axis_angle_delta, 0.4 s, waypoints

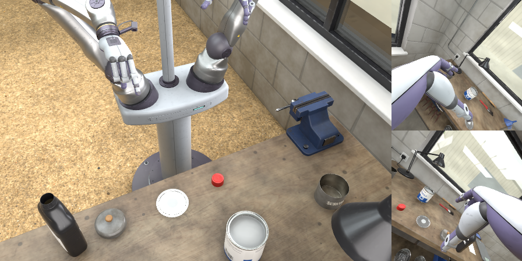R 375 -232 1188, 51 -6 -86, 86 8 50, 72, tips 17 -12 136, 28 115 137, 6 37 99, -11 30 88. L 286 99 1315, 76 -56 -34, -56 -82 10, 106, tips 17 12 136, 28 -115 137, 6 -116 138, -18 -116 134. Camera 1166 -329 1881, -62 24 -75, 35 94 0

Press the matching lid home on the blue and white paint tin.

right position: 10.9 3.3 -11.0; rotation: -0.95 0.29 0.12 28.2; gripper: 7.2; thumb: 0.0 0.0 0.0; middle: 0.0 0.0 0.0; ring: 0.0 0.0 0.0
left position: 0.0 0.0 0.0; rotation: -0.16 0.30 -0.94 0.1
